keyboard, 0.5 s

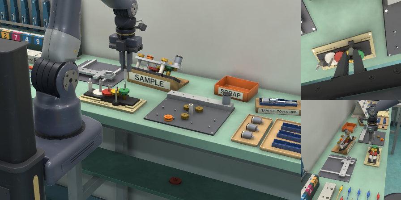R -78 660 1688, 0 100 0, 90 0 -45, 13. Base. Camera 782, 1 42 91, 100 -1 0

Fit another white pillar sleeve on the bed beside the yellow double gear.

> a3 f8 s5 x13
